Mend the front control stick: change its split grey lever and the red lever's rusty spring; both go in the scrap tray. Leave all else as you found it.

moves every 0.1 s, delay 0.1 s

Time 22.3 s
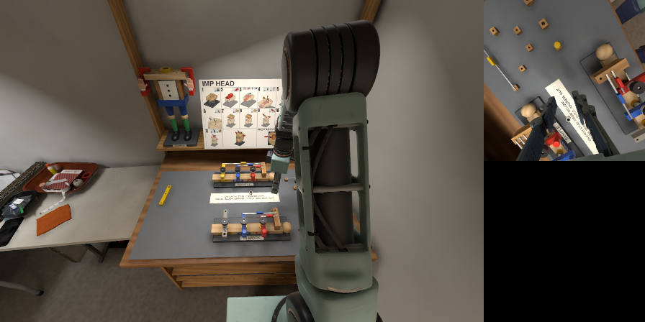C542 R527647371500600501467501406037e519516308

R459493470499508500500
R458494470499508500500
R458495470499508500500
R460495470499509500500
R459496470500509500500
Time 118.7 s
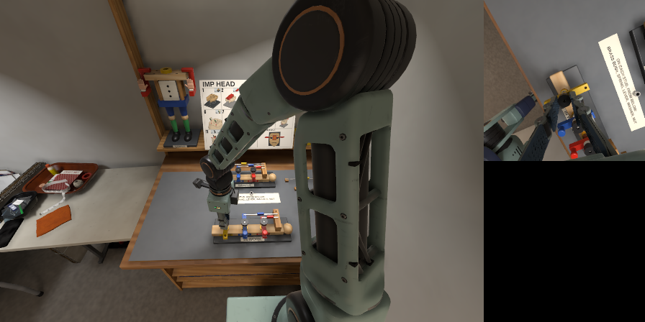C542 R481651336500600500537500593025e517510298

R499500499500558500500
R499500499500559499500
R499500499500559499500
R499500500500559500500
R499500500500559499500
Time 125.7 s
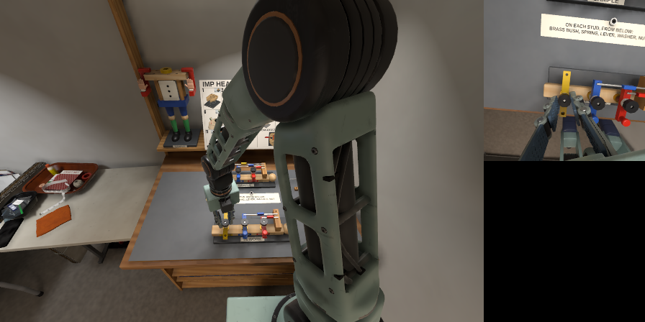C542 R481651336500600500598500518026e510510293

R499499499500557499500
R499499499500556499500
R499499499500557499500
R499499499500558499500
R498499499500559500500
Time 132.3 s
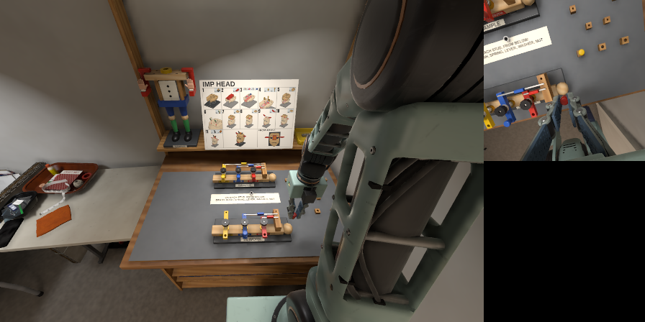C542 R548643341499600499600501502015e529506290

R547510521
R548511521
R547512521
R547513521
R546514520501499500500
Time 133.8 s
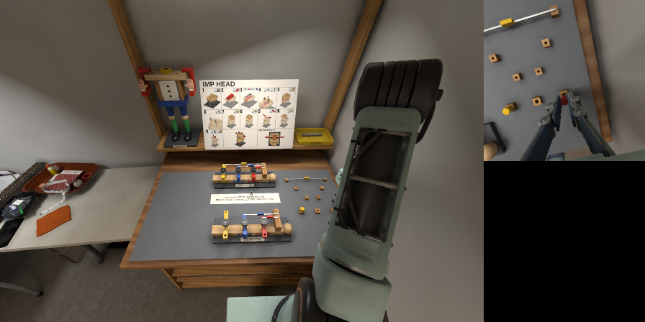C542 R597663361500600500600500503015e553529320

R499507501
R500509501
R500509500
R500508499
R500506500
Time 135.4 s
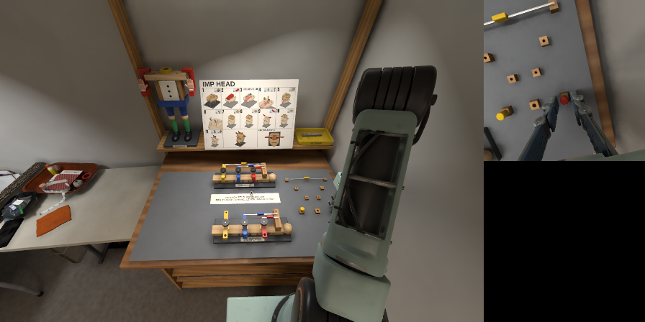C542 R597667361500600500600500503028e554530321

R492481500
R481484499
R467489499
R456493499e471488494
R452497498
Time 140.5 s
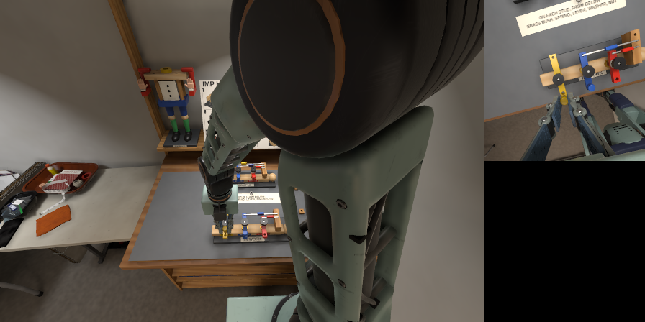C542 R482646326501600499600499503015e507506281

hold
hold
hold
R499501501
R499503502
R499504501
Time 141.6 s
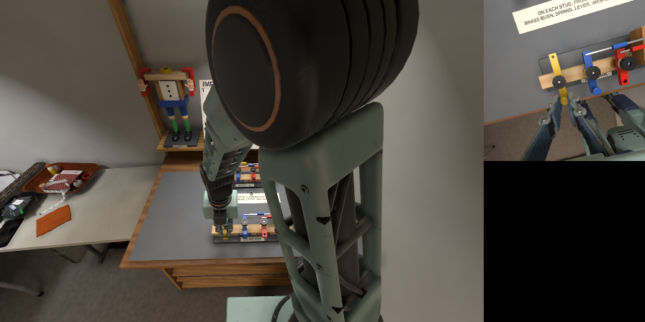C542 R481651327500600500600500503015e504508284

hold
hold
hold
R500500500500500500513
hold
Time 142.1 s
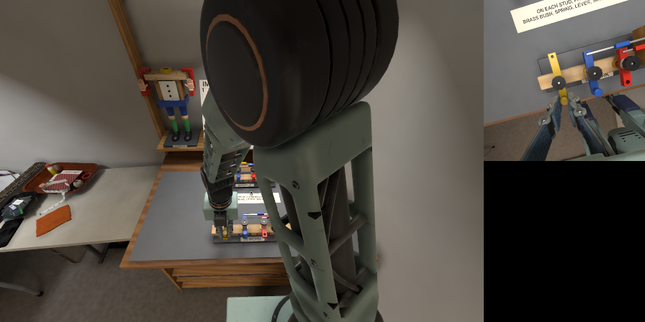C542 R481652327500600500600500503015e504508285

hold
hold
R500496500
R500488500
R503483501501503500500
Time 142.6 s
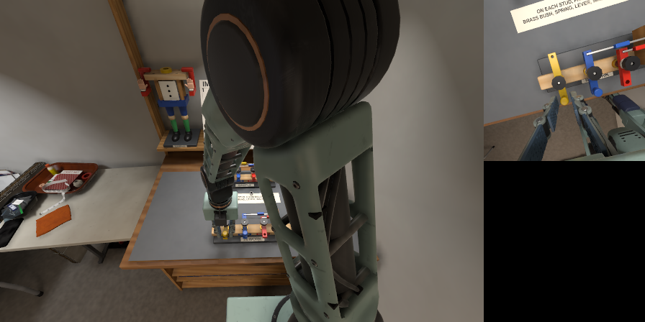C542 R482651327500600499600500503028e506507283

R508484503501509500500
R518486508500520500491
R530490513499533500500
R539494516499542500500
R544496518500547499500
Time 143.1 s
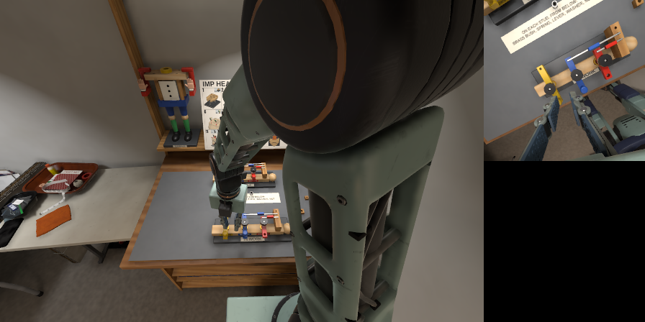C542 R492643331500600500594500465019e512505280

R546498518500549499500
R545500518500548499500
R543502518500547499500
R540505517500543499500
R531508513501534499500
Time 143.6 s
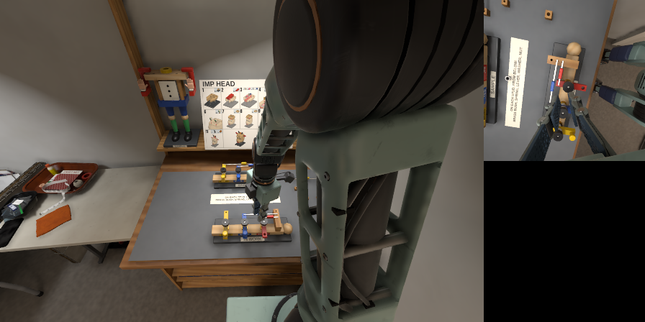C542 R516643341499600499531500405019e514506285

R519510508501521499500
R509508504500510499500
R504504501500504499500
hold
hold
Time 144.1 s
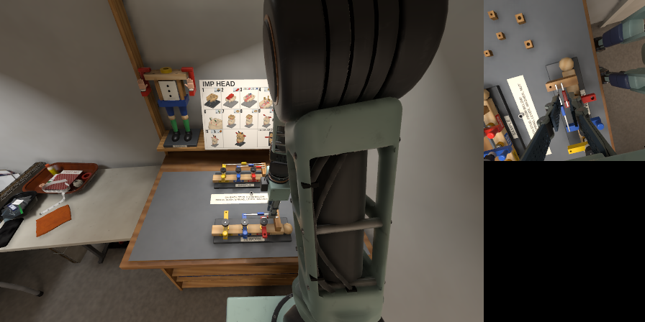C542 R524646344500600500502500400019e513508290

hold
R501507500
R502513500
R502513500
R500510500
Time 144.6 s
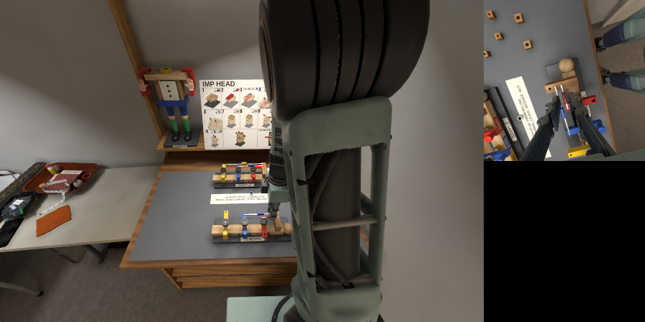C542 R524650344500600500502500400019e512509293

R500506499
hold
hold
R500499500500499500481
hold
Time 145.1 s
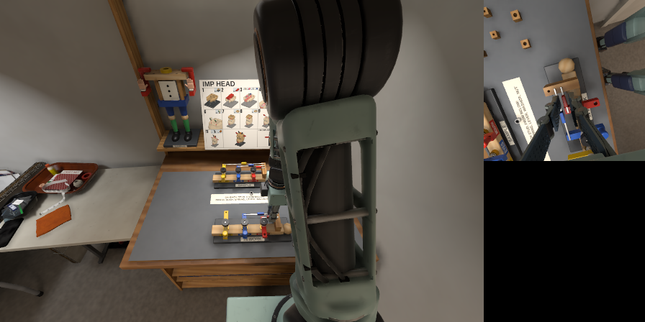C542 R524652343500600500503500400019e511510295

hold
hold
hold
hold
hold
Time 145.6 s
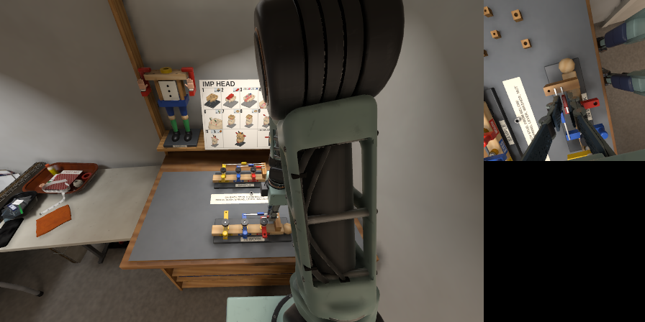C542 R524652343500600500503500400008e511510294

hold
hold
hold
R500499500
R500491500
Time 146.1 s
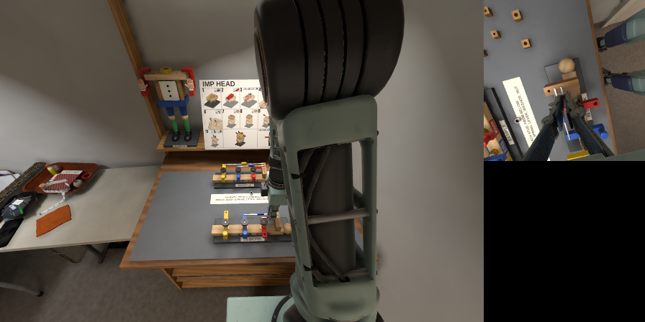C542 R524652343500600500503500400007e511510294

R500482501
R502476502
R506474504
R518482512
R531492520
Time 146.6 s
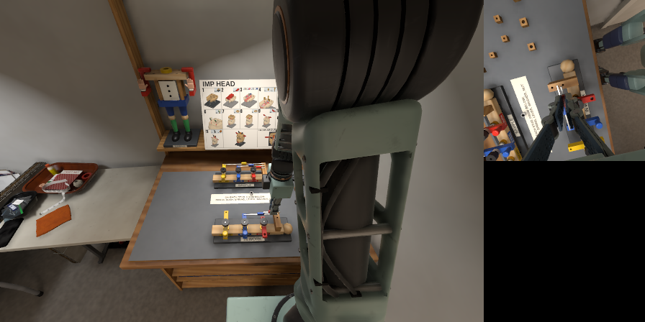C542 R526641345500600500503500400007e515506287

R540501526e501510528
R544507529500501500500e502514535
R545511530e507517537
R544512529e512518536
R544513528e515519535
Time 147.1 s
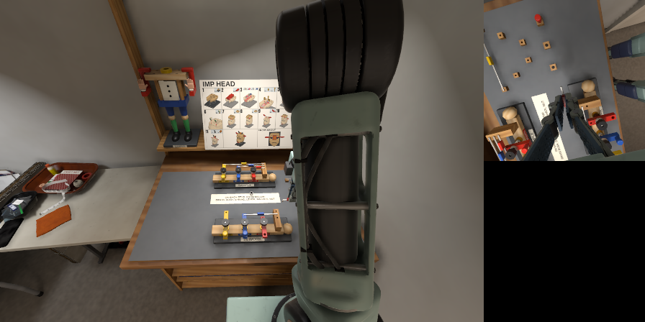C542 R549643360500600499502499400007e519515306

R543515528e518521534
R543517528e520524533
R541519527e522526531
R538523525e522528529
R531526520e520527525
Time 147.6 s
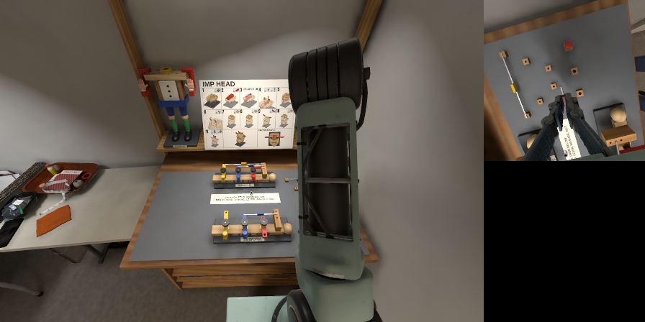C542 R572653374500600499502499400007e530529324

R519524512
R506520505
R500511501
hold
hold
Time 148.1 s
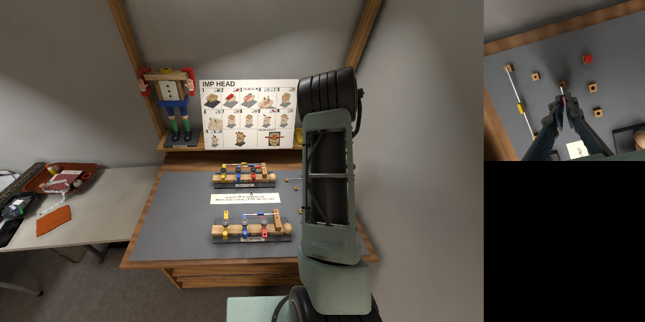C542 R579663379500600500502500400007e534535330

hold
hold
R500503499
R500506498
R500506498
R500504500
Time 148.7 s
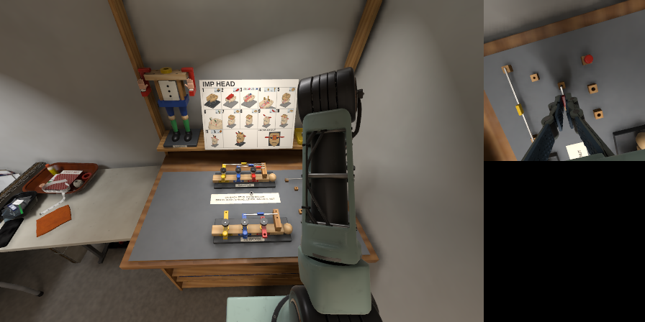C542 R579665378500600500502500400007e535536330

R500505500
R500507500
R500507500
R500505500
R500503500
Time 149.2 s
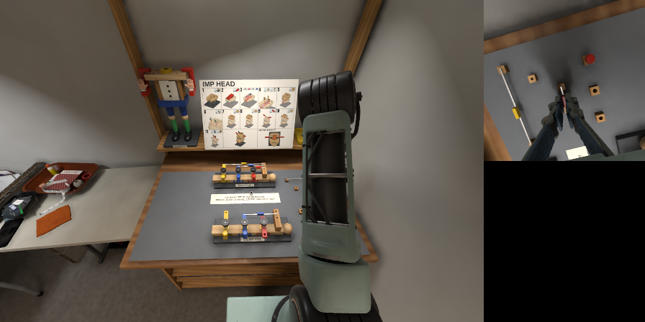C542 R579668378500600500502500400007e535538331

hold
hold
hold
R500500500500500500512
hold
hold
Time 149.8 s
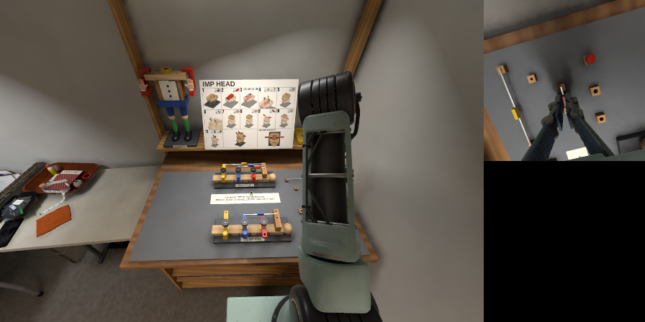C542 R579668378500600500502500400014e535538332

hold
hold
hold
R500495500
R500488500
R499483505
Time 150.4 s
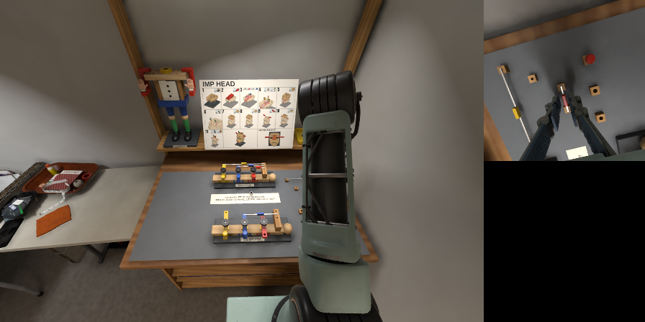C542 R579666378500600500502500400019e535537331

R499481515
R498485528
R498491539
R498497546
R498502545
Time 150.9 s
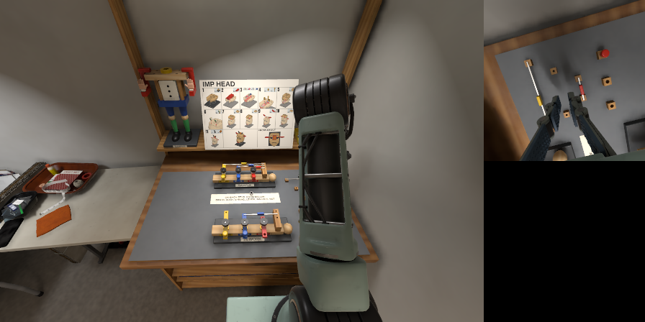C542 R578659395500600499502499400019e534543335

R498507535501499500500
R499510522
R499509511
R499505504
hold
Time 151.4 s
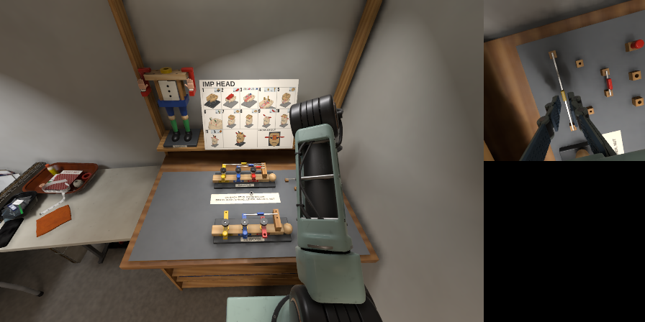C542 R578663406500600500503500400019e536552340

hold
R501507500500501500500
R501513500
R500514500
R500510500
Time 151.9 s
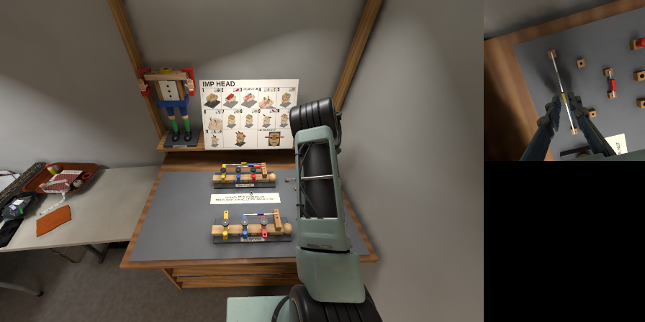C542 R578667406500600500502500400019e536554341

R500505500
R501502500
hold
R500500500500500500481
hold
hold
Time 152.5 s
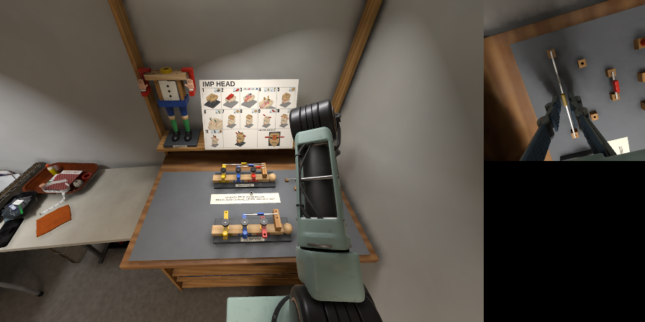C542 R578668406500600500502500400013e537555341

hold
hold
hold
R500495500
R500487500
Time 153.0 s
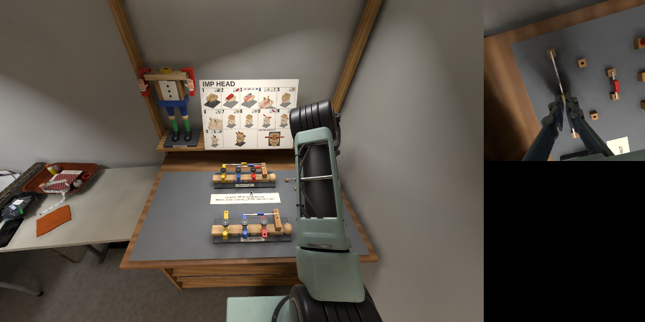C542 R578668406500600500502500400007e537555341

R498476498
R493467494
R483465487
R472470479
R464477472e471466477
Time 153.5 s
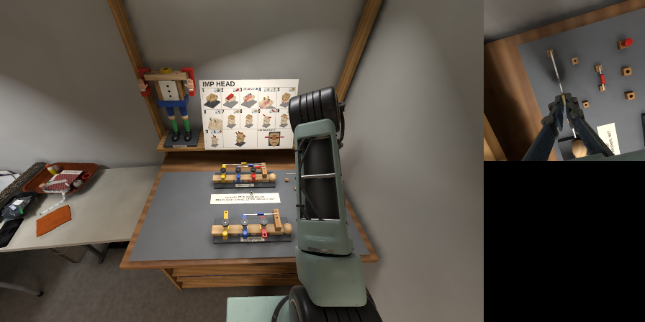C542 R573653402500600501502501400007e530541334

R461482469e470468475
R459486468
R459489467
R458491467
R458492467
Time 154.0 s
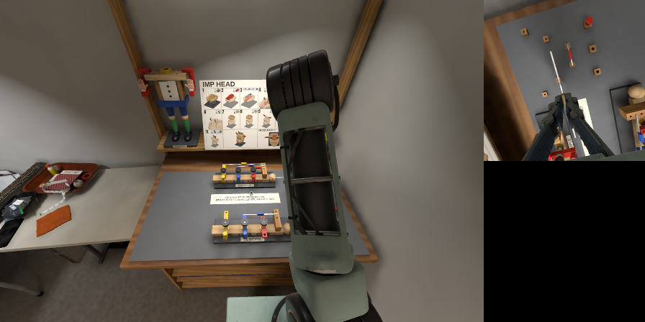C542 R551645385500600501502501400007e516524318

R458493467
R459494468
R458495467
R458495466
R458497467
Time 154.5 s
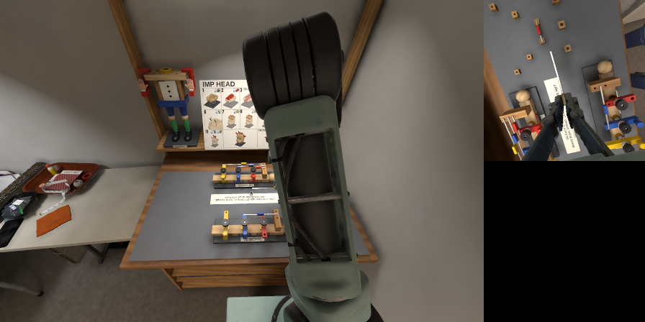C542 R528642367500600501502501400007e508514300

R458499467
R461503470
R467509474
R478514482
R489516491
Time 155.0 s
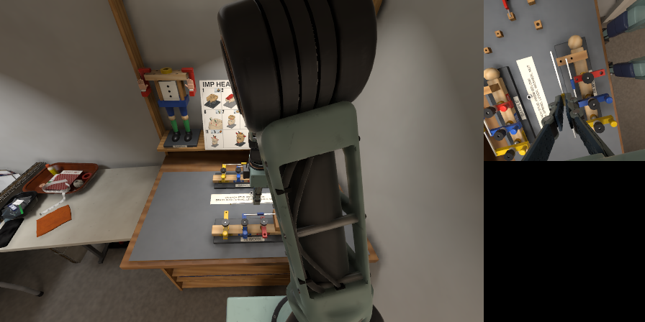C542 R507644351500600500502500400007e504510290

R497513498
hold
hold
hold
R500502501
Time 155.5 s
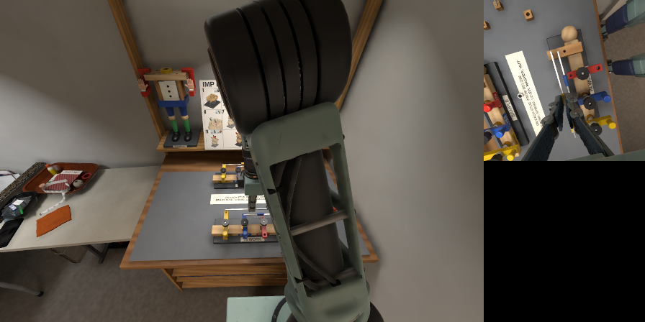C542 R506648350500600500502500400007e502511292

R499504501
R499506501
R500508500
R501507500
R500506500
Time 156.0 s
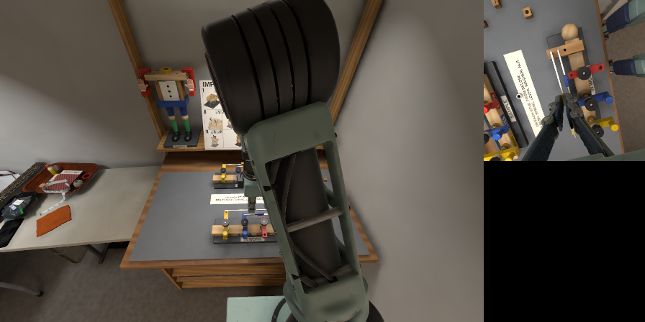C542 R506651350500600500502500400007e501513295

hold
hold
hold
R500500500500500500512
hold
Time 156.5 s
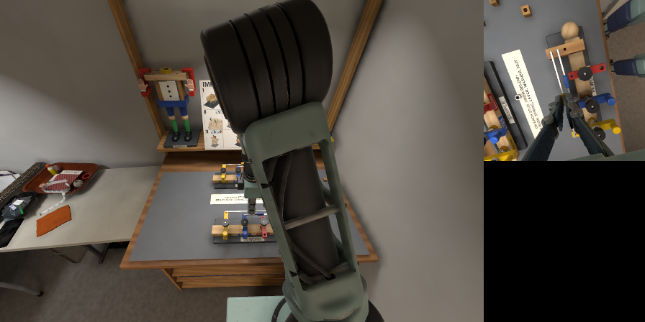C542 R505652350500600500502500400007e501513295

hold
hold
R501498500
R501492500
R501486499500502500500
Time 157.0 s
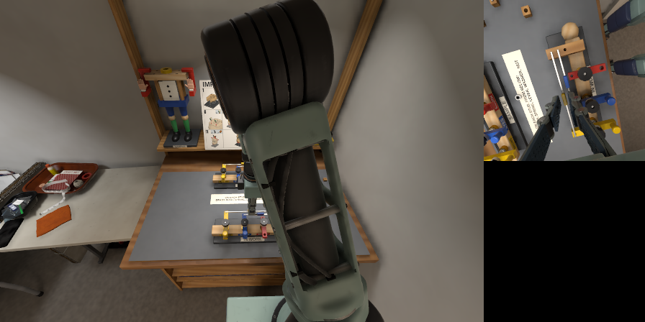C542 R506651350500600500502500400019e502513294

R504480494500512500500
R509478489500524500518
R514485484500536500500
R517494481499542500500
R517501480499544499500e498497487
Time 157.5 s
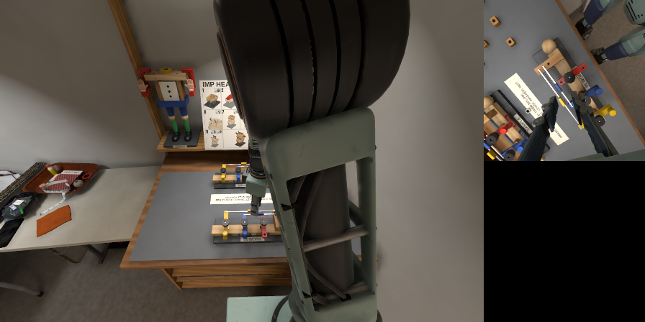C542 R511642344499600500454500411037e506507284

R516506481499542499500e495500491
R511510487500529499500e494502499
R506511494500516500500
R502507498
hold
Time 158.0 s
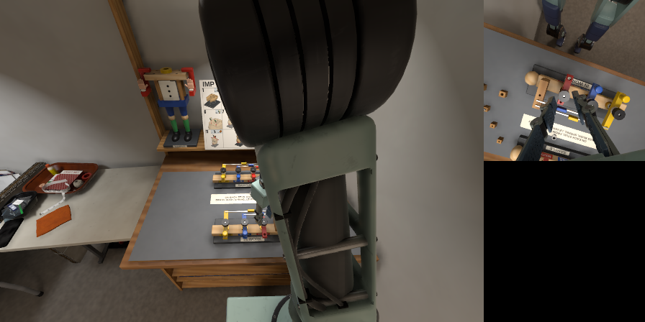C542 R517646337499600500419500442037e504508283

R500500500500500499500
hold
hold
R501505500
R501510499
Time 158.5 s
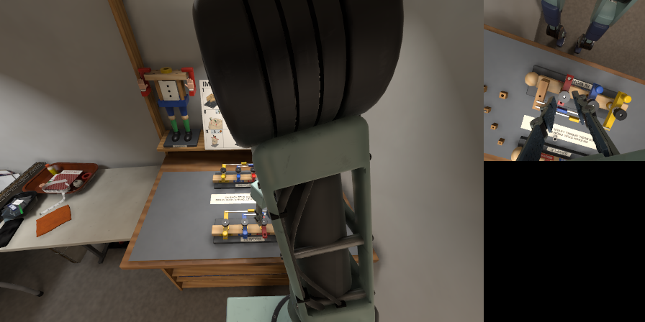C542 R517647338500600500419500442037e502508284

R500511499
R500508500500500500463
R500504500
hold
hold
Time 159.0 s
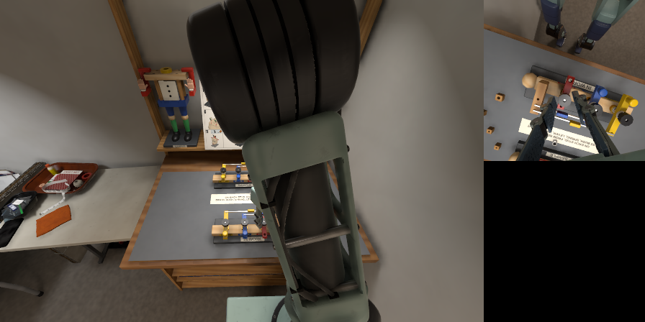C542 R517651337500600500419500442037e501510287

hold
hold
hold
hold
R500500500500496500500
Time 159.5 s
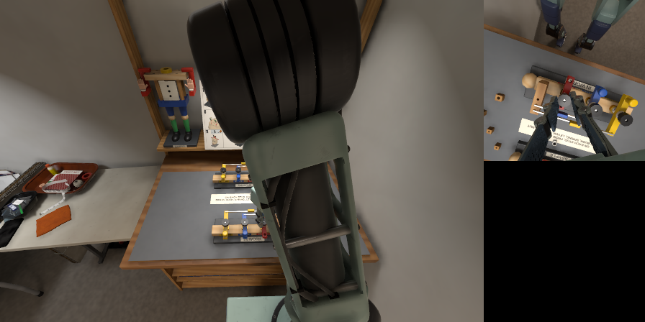C542 R517651337500600500418500442026e501510287

R500500500500475501500
R500500500500453501500
R500500500500443501500
R500500500500441501500
R500500500500440501500
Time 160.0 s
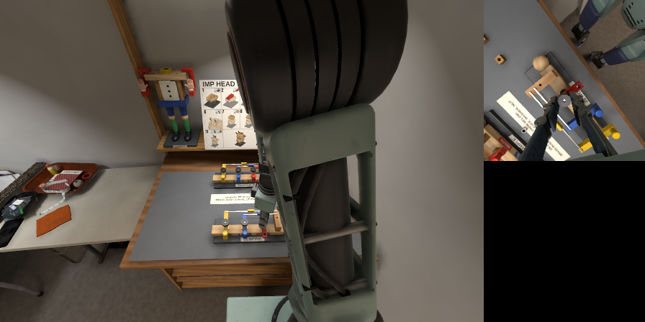C542 R517651337500600500486500401026e508508288

R500500500500441501500
R500500500500442501500
R500500500500441501500
R500500500500441501500
R501500499500442501500
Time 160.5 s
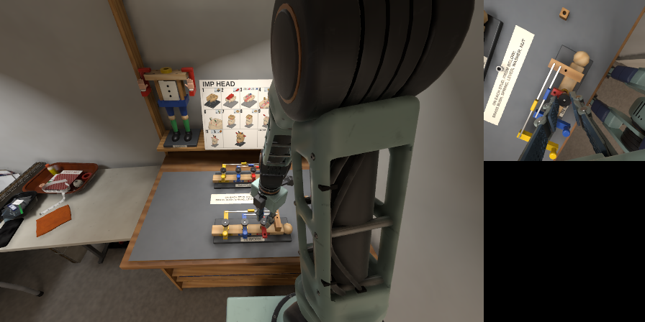C542 R517651337500600500583500444026e516507289

R501500499500441501500
R501500499500441501500
R501500499500441501500
R501500499500441501500
R501500499499441500500
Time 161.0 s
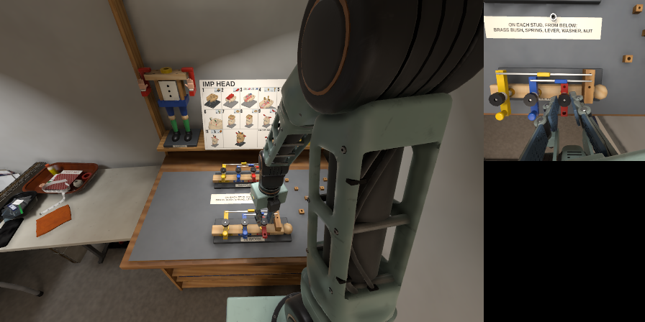C542 R517651337500600501586500550026e522506290

R501500499499442500500
R501500499499442500500
R502500500499442501500
R502500500499441501500
R502500500499441500500
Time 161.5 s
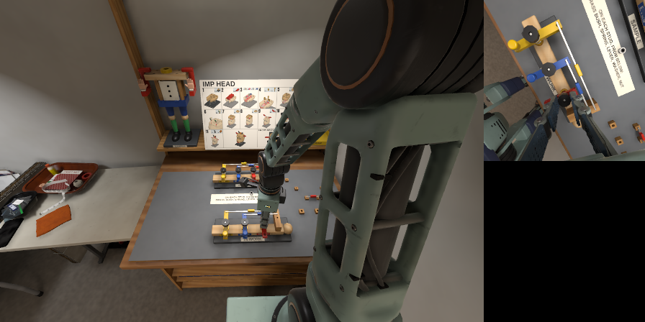C542 R516650337500600500494500600026e528506291

R502500500500440500500
R502500500500441500500e506500501
R502500500500441500500
R502500500500446500510
R502500500500465500506
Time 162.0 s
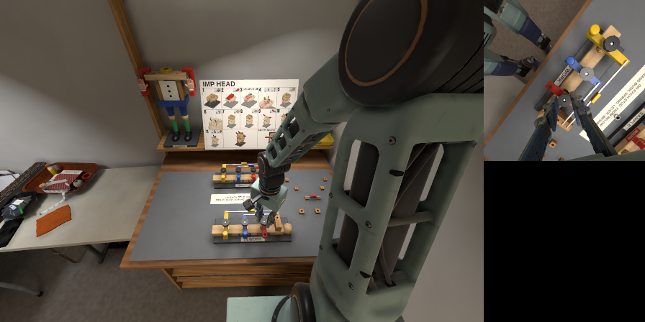C542 R517650337500600500408500540027e532507292

hold
hold
R500499500500505500500
R500496500500525500500
R499492500500547500500
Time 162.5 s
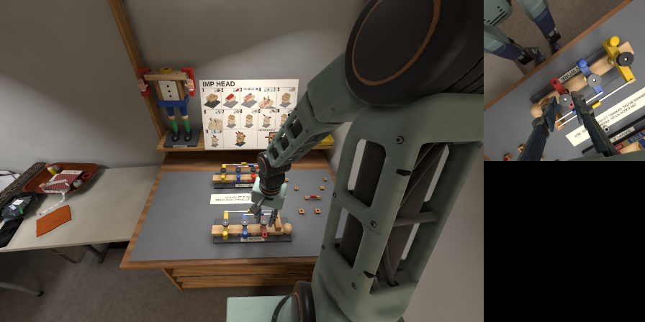C542 R517650337500600500411500545032e532506291

R499494500500557500500
R500498500500559499500
R500500500500559499500
R500500500500560500500
R500500500500558500500
